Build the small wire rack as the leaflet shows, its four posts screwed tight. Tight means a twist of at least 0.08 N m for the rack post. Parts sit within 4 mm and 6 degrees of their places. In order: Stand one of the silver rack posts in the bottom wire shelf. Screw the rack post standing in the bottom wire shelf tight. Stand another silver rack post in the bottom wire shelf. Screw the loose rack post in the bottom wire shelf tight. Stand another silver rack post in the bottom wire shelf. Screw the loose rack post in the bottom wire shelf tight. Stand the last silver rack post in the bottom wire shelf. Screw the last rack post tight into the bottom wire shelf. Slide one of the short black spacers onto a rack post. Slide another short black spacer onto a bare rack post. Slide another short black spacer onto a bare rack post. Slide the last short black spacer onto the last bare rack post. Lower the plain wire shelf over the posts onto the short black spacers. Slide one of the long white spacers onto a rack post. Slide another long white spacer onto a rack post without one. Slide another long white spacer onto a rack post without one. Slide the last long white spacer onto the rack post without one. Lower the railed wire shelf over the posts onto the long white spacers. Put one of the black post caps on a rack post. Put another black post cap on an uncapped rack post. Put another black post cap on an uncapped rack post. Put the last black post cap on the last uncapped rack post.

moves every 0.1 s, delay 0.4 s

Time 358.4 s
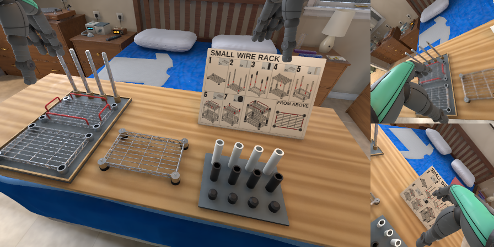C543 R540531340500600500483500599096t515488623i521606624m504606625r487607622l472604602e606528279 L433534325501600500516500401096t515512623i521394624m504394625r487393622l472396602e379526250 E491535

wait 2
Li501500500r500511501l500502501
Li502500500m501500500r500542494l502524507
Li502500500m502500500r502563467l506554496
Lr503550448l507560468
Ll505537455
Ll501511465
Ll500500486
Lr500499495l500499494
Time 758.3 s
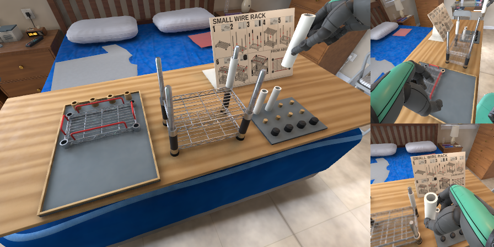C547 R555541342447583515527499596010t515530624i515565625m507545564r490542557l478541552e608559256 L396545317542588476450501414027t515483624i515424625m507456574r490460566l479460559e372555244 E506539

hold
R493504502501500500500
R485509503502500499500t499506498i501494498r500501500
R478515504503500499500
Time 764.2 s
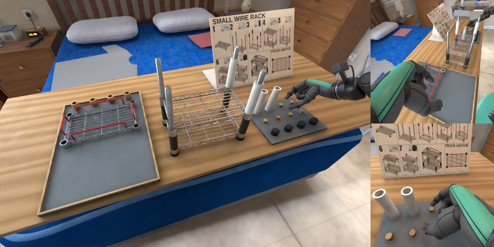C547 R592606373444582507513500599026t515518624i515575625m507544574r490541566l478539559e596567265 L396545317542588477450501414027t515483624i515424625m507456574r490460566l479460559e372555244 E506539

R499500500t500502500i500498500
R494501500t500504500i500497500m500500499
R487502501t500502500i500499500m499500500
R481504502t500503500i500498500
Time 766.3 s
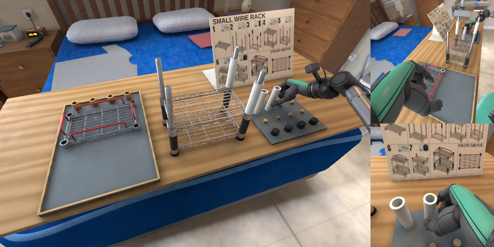C547 R579609378445583507513500599013t515527624i515568625m506543574r490541566l478539559e591570267 L396545317542588476450501414027t515483624i515424625m507456574r490460566l479460559e372555244 E506539

Rt501509498m501500497r500500497l501500497
hold
Rm500500497r500500497l501500497
Rt500506499i500494499m500500497r500500497
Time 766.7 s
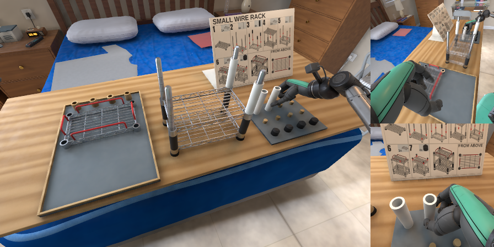C547 R579609378445583507513500599012t515527624i515565626m506543574r490541566l478539559e591570267 L396545317542588476450501414027t515483624i515424625m507456574r490460566l479460559e372555244 E506539

Rm500500497l500500498
Rm500500497r500500497l500501498
R500498500
R500489500m500500497r500501498l500501499
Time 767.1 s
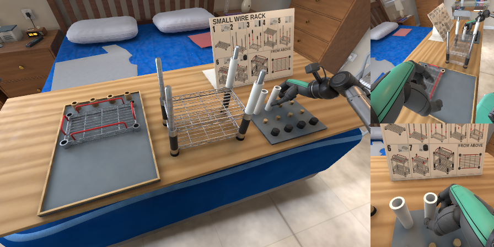C547 R579609378445583507513500599010t516529624i516565625m507544571r490540563l479539556e591570267 L396545317542588476450501414027t515483624i515424625m507456574r490460566l479460559e372555244 E506539

R500478501
R497464505500498500500
R494454510500497500500m500501499r500501499l500501499
R491446515500496500500
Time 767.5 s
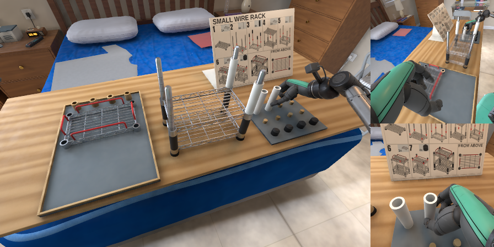C547 R579609378444583507513500599010t515529624i515565625m507544567r490540559l479540553e591570267 L396545317542588476450501414027t515483624i515424625m507456574r490460566l479460559e372555244 E506539

R487445517500495500500
R481445513500494500500
R475449505500494500500
R467456492500495500500e503491501
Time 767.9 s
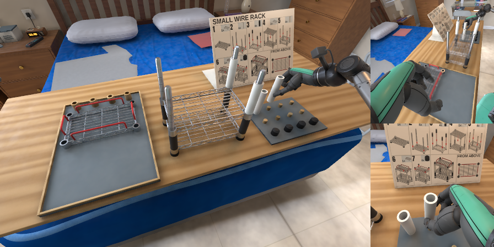C547 R578597380444583506511500599010t515529624i515565625m507544565r490541558l479541553e592565270 L396545317542588477450501414027t515483624i515424625m507456574r490460566l479460559e372555244 E506539

R461464481500495500500
R457473472500494500500
R455478469500494501500
R454481467500495501500
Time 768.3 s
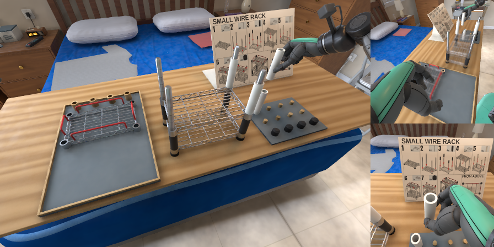C547 R571575384444583502503500600010t515529624i515565625m507545564r490542558l478541552e588554278 L396546317542588476450501414027t515483624i515424625m507456574r490460566l479460559e372555244 E506539

R454480467500495501500
R454480466500494500500
R454480466500494500500
R454481466500494501500
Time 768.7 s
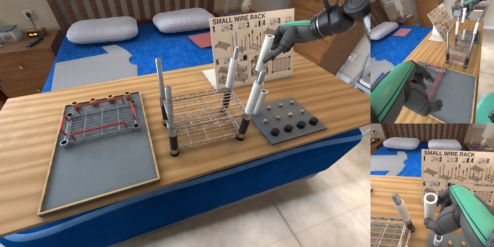C547 R554563375444583498496500600010t515529624i515565625m507545564r490542558l478541552e591557274 L396546317542588476450501414027t515483624i515424625m507456574r490460566l479460559e372555244 E506539

R454481467499495501500
R454480467499495501500e495497506
R454479467500494500500
R455480466500494500500
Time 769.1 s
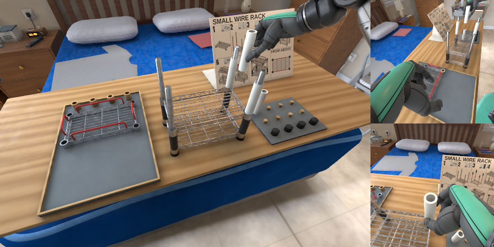C547 R535555361445583495489499599010t515529624i515565625m507545564r490542558l478541552e592559272 L396546317542588476450501414027t515483624i515424625m507456574r490460566l479460559e372555244 E506539

R455480467500495501500
R458482469499495501500
R461483472499495500500
R470487478500496500500
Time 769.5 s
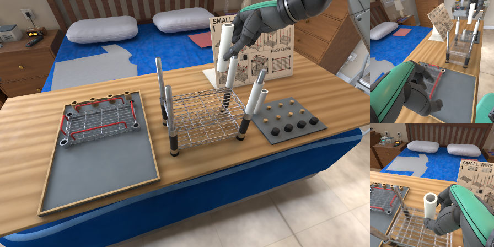C547 R517547347445583491482500598010t515529624i515565625m507545564r490542558l478541552e590559274 L396545317542588476450501414027t515483624i515424625m507456574r490460566l479460559e372555244 E506539

R479491485
R490495492
hold
hold
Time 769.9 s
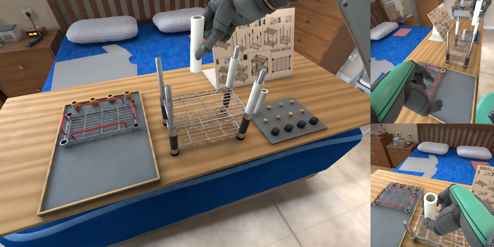C547 R500540334446583486476500597010t515529624i515565625m507545564r490542558l478541552e584556279 L396545317542588476450501414027t515483624i515424625m507456574r490460566l479460559e372555244 E506539

hold
R493504497500499500500
R486509494501499500500
R480514491
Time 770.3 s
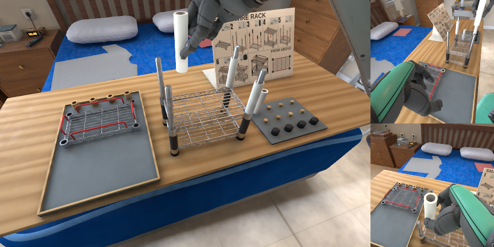C547 R494537330446583486474499597010t515529624i515565625m507545564r490542558l478541552e581555281 L396545317542588476450501414027t515483624i515424625m507456574r490460566l479460559e372555244 E506539

R480517491502500500500
R487517494
R495516497
R500514500
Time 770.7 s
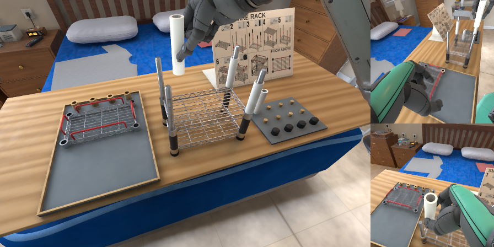C547 R492539329446583486473499596010t515529624i515565625m507545564r490542558l478541552e580556281 L396545317542588476450501414027t515483624i515424625m507456574r490460566l479460559e372555244 E506539

R500512500
R500508500
hold
hold
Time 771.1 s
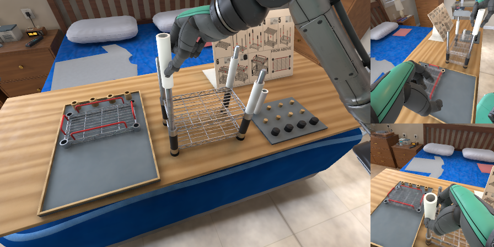C547 R486545327446583487473497596010t515529624i515565625m507545564r490542558l478541552e579560280 L396545317542588476450501414027t515483624i515424625m507456574r490460566l479460559e372555244 E506539

hold
R501507500
R501517500
R501528500
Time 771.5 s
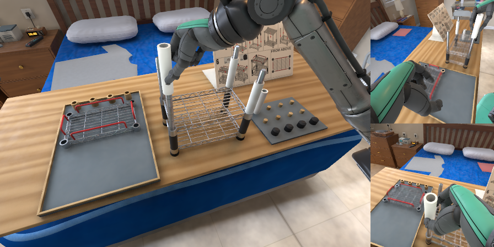C547 R486549327446583487473497596010t515529624i515565625m507545564r490542558l478541552e579562279 L396545317542588476450501414027t515483624i515424625m507456574r490460566l479460559e372555244 E506539

R500534500
R500539499
R500541500
R501539500e508514485
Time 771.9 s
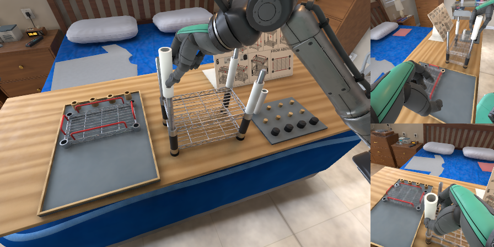C547 R486552327446583487473497596010t515529624i515565625m507545564r490542558l478541552e580564278 L396545317542588477450501414027t515483624i515424625m507456574r490460566l479460559e372555244 E506539

R500536500
R501528500
R500520500t500505499i501495499
R500510500t500502500i500498500
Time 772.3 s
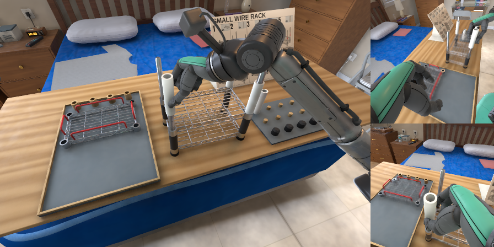C547 R486567327446583487473498596010t515529624i515565625m507545564r490542558l478541552e583571272 L396545317542588476450501414027t515483624i515424625m507456574r490460566l479460559e372555244 E506539

Rt500499500i500501500
Rt500499500i500501500
Rt500498500i500502500
Rt500497500i500502500
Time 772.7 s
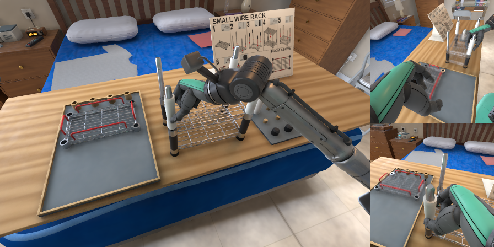C547 R486579327446583487473497596011t515529624i515565625m507545564r490542558l478541552e585576267 L396545317542588477450501414027t515483624i515424625m507456574r490460566l479460559e372555244 E506539

Rt500495500i500505500m500500502r500500501l500499501
Rm500499505r500499504l500499504
Rm500500506
Rm500500506r500500504
Rm500500502r500501503l500500502
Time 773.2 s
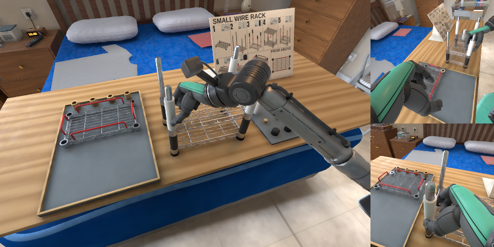C547 R486580327446583487473498596015t515526625i515568626m507545565r490542558l478541552e585576267 L396545317542588476450501414027t515483624i515424625m507456574r490460566l479460559e372555244 E506539

Rm500500502r500500502
Rm499500502r500500502l500500502
hold
Rr500499501
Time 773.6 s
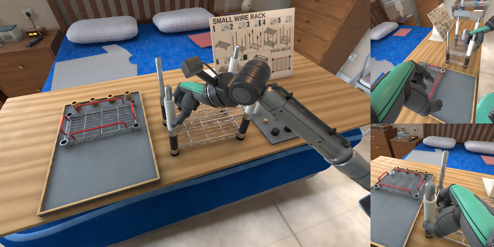C547 R486580327446583487473497596020t515523624i515572626m507544571r490541562l478540556e585576267 L396545317542588476450501414027t515483624i515424625m507456574r490460566l479460559e372555244 E506539

R502499500t500498500i500502500m500500501r500499501l501499502
R510496502t500496500i500504500
R520494502l501499501
R530496494500501500500
R535501483
R534509468500502500500
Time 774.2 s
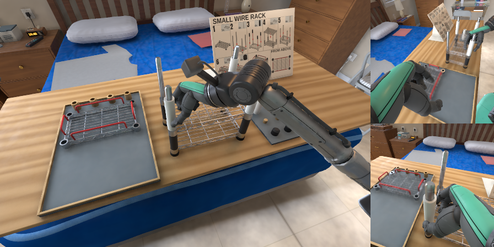C547 R487580327446583487473497596022t515522624i515573626m506544574r490540565l479540559e585576267 L396545317542588476450501414027t515483624i515424625m507456574r490460566l479460559e372555244 E506539

R530516458500502500500
R528520453499502500500
R530520454499503500500
R537519462499503500500
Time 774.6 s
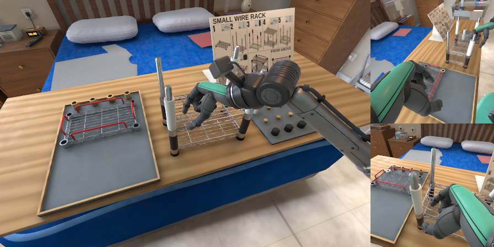C547 R499579323446583488474497597026t515519624i515576626m506544574r490540566l479539560e593575261 L396545317542588476450501414027t515483624i515424625m507456574r490460566l479460559e372555244 E506539

R545517473500503500500e540452446
R551511491500502500500
R554506508499502499500
R554502522499503500500
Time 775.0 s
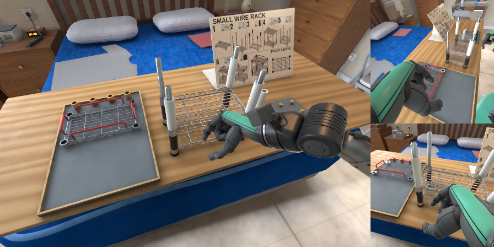C547 R511587305445583490479497598026t515519624i515576626m506544574r490540566l479539560e608573241 L396545317542587476450501414027t515483624i515424625m507456574r490460566l479460559e372555244 E506539

R553501527499503500500
R552500528500503500500
R552499528500503500500
R552500528500503500500
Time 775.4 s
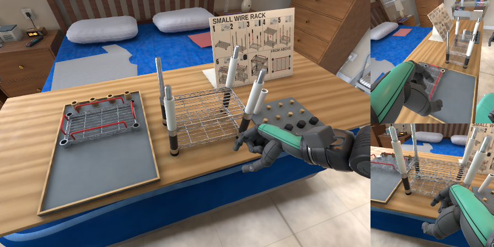C547 R531591303445583492482498598026t515519624i515576626m506544574r490540566l479539560e621552223 L396545317542588477450501414027t515483624i515424625m507456574r490460566l479460559e372555244 E506539

R552500528
R551500527500502499500
R551500527499503499500
R550500528499503500500
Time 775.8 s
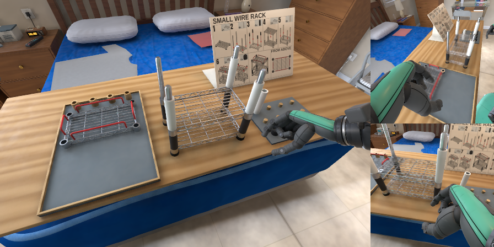C547 R552591315445583494486498599026t515519624i515576626m506544574r490540566l479539560e623542220 L396545317542588477450501414027t515483624i515424625m507456574r490460566l479460559e372555244 E506539

R549501529500503500500
R544504535500503499500
R535508542500504499500
R515514548499504500500
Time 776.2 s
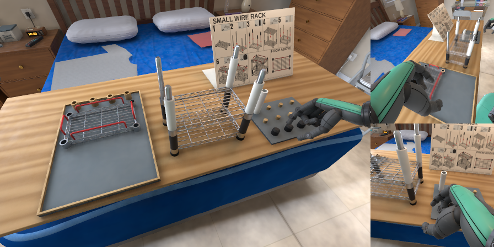C547 R573591326445583495490499599026t515519624i515576626m506544574r490540566l479539560e623546222 L396545317542588477450501414027t515483624i515424625m507456574r490460566l479460559e372555244 E506539

R497518551
R482520551500503499500
R476520549500503498500
R474519545500504499500e471504541
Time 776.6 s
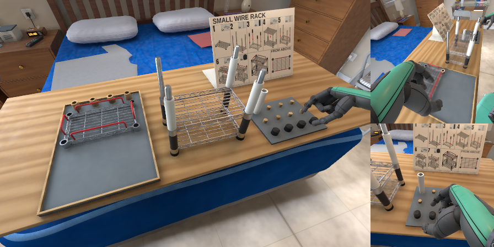C547 R589593341444583497494499600026t515519624i515576626m506544574r490540566l479539560e618558233 L396545317542588477450501414027t515483624i515424625m507456574r490460566l479460559e372555244 E506539

R476516540
R482513531501503499500
R487509522
R494505512
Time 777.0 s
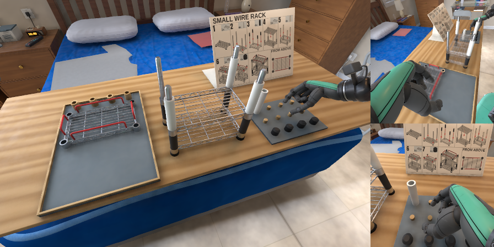C547 R583601361444583498497501600026t515519624i515576626m506544574r490540566l479539560e607566252 L396545317542588477450501414027t515483624i515424625m507456574r490460566l479460559e372555244 E506539

R498501504
hold
hold
R494501500t500502500i500499500
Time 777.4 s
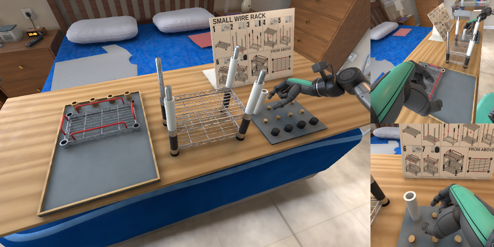C547 R576606373444583499499500600026t515519624i515576626m506544574r490540566l479539560e597566265 L396545317542588476450501414027t515483624i515424625m507456574r490460566l479460559e372555244 E506539

R487503500i500498500
R481505499t500501500
R479505499
R481505499
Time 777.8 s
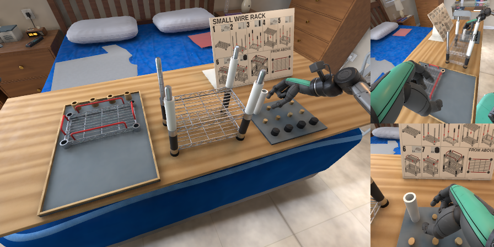C547 R576606373444583500500500600026t515519624i515576626m506544574r490540566l479539560e596566266 L396545317542588477450501414027t515483624i515424625m507456574r490460566l479460559e372555244 E506539

R485504500
R492502500
hold
hold
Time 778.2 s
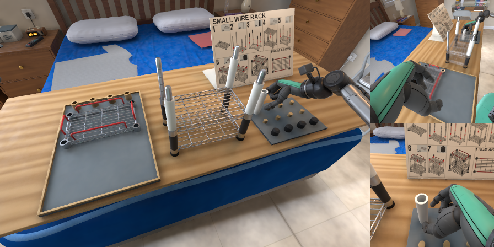C547 R568608373444583500500500600024t515520624i515574626m506544574r490540566l479539560e595568265 L396545317542588476450501414027t515483624i515424625m507456574r490460566l479460559e372555244 E506539

Rt500503500i500496500
Rt500505500i500494500
Ri500494500
Rt500505500i500494500
Rt500504500i500494500
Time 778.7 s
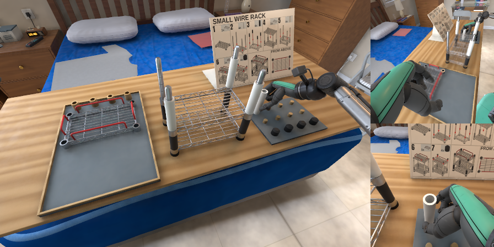C547 R566609373444583500500500600024t515520624i515574626m506544574r490540566l479539560e595569265 L396545317542588476450501414027t515483624i515424625m507456574r490460566l479460559e372555244 E506539

Rt500504500i500493500
Rt499505500i500493500
Rt499502499i500496499
Rt500507498i501493497m500500498r500500499l500500498
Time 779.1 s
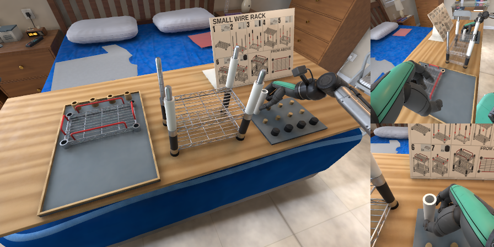C547 R566609373444583500500500600015t516525625i516568626m506544574r490540566l479539560e595569265 L396545317542588476450501414027t515483624i515424625m507456574r490460566l479460559e372555244 E506539

Rt501508498i501492497m500500497r500500497l500500497
Rt501510498i501492498m500500497
Rm500500497r500500497l501500497
Rt501509498m500500497r500500497
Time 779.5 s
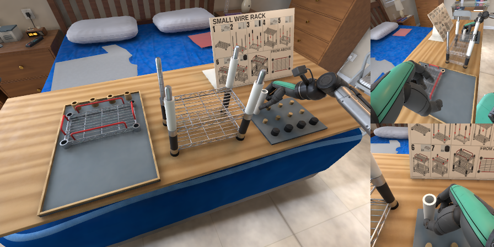C547 R566609373444583500500500600011t515527625i515563627m506544574r490540566l479539560e595569265 L396545317542588477450501414027t515483624i515424625m507456574r490460566l479460559e372555244 E506539

Rm500500497l500501498
Rm500500497r499500497l500501498
R500498500
R500490500m500500497r500501498l500501498
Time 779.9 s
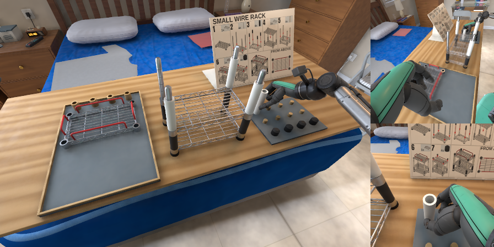C547 R566609373444583500500500600010t515528624i515563626m506544571r491540562l479539556e595569265 L396545317542588476450501414027t515483624i515424625m507456574r490460566l479460559e372555244 E506539

R499479499
R495466496
R491457492m500500499r499501499
R485451487e516486493
R482449484e516485493
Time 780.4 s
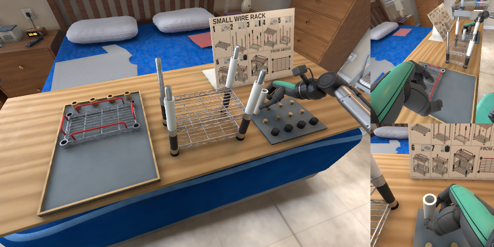C547 R565608373444583500500500600010t515528624i515563626m506544567r490540559l479540553e595568265 L396545317542588476450501414027t515483624i515424625m507456574r490460566l479460559e372555244 E506539

R480449483e513485495
R479450483
R478449483
R475451484
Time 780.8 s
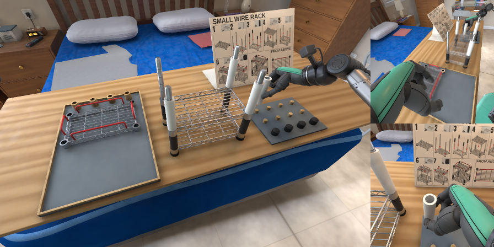C547 R562592370445583500500500600010t515528624i515563626m506544565r490542558l479541552e600564263 L396545317542588476450501414027t515483624i515424625m507456574r490460566l479460559e372555244 E506539

R470454487500499501500
R463458490
R456465494
R451471497
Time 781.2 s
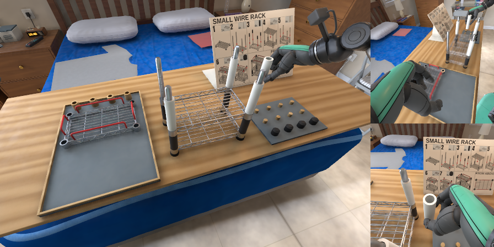C547 R554572363445583500501500600010t515528624i515563626m506544565r490542558l478541552e604558261 L396545317542588476450501414027t515483624i515424625m507456574r490460566l479460559e372555244 E506539

R447478500e478489524
R446481502e475488525
R445483503e471489525
R445484502e469489524
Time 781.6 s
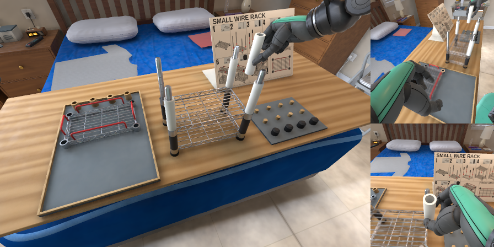C547 R540555359444583500500500600010t515528624i515563626m506544565r490542558l478541552e601554267 L396545317542588476450501414027t515483624i515424625m507456574r490460566l479460559e372555244 E506539

R445483502
R446483503500500501500
R450484502
R455486502
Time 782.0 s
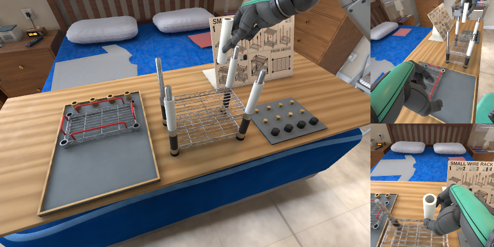C547 R518547360445583500500500600010t515528624i515563626m506544565r490542558l478541552e591549277 L396545317542588476450501414027t515483624i515424625m507456574r490460566l479460559e372555244 E506539

R466490501
R476492501
R489496500
hold
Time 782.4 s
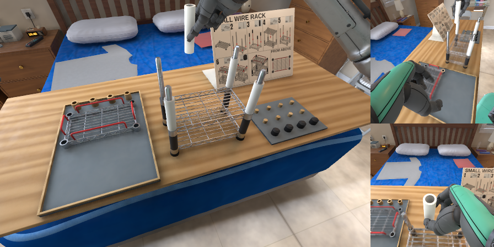C547 R496540361444583499499500600010t515528624i515563626m506544565r490542558l478541552e577544285 L396545317542588476450501414027t515483624i515424625m507456574r490460566l479460559e372555244 E506539

R501500500
hold
R499500500
R492504499
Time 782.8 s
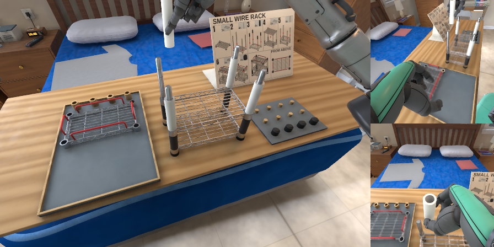C547 R485537361444583500500500600010t515528624i515563626m506544565r490542558l478541552e569541288 L396545317542588476450501414027t515483624i515424625m507456574r490460566l479460559e372555244 E506539

R485508498501500500500
R480512498
R480514498501500499500
R487515499e496503500
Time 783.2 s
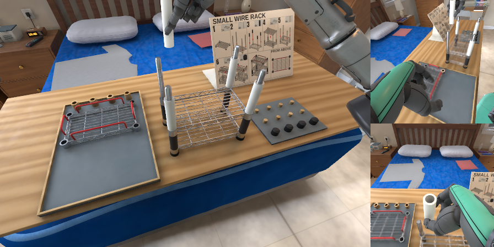C547 R485537361444583500500500600010t515528624i515563626m506544565r490542558l478541552e569541288 L396545317542588476450501414027t515483624i515424625m507456574r490460566l479460559e372555244 E506539

R495515500
R501513500
R501512499
R500507500
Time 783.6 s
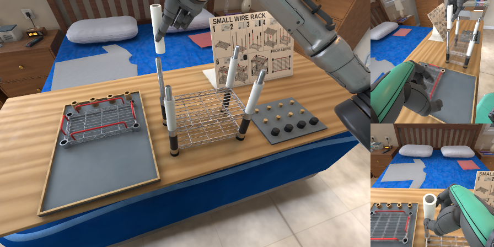C547 R478542361444583500500499600010t515528624i515563626m506544565r490542558l478541552e565543289 L396545317542588476450501414027t515483624i515424625m507456574r490460566l479460559e372555244 E506539

hold
hold
hold
R501507499
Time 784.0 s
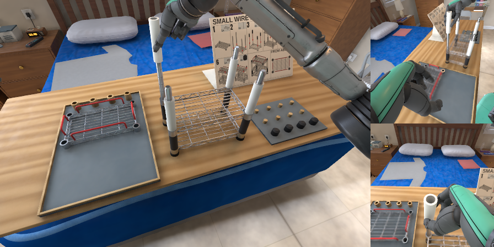C547 R477548361445583501500499600010t515528624i515563626m506544565r490542558l478541552e566545289 L396545317542588476450501414027t515483624i515424625m507456574r490460566l479460559e372555244 E506539

R501517499
R501528499
R500535499
R500540499
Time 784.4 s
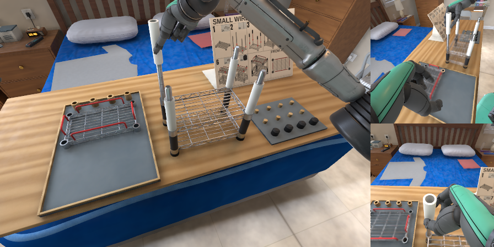C547 R477548361445583501500499600010t515528624i515563626m506544565r490542558l478541552e566546289 L396546317542588476450501414027t515483624i515424625m507456574r490460566l479460559e372555244 E506539

R501541499
R501539499e505517494
R501536500e505514494
R501528500
